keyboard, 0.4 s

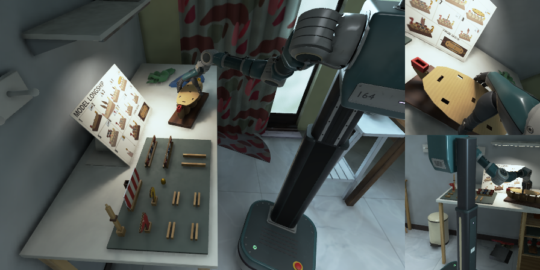R -63 584 997, 0 100 -2, -96 1 27, 96, tips 13 -16 121, 21 109 122, 3 109 123, -13 107 120, -28 112 97. Base. Camera 695, 1 67 75, 100 -1 0

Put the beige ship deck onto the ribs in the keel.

> a1 f1 x1
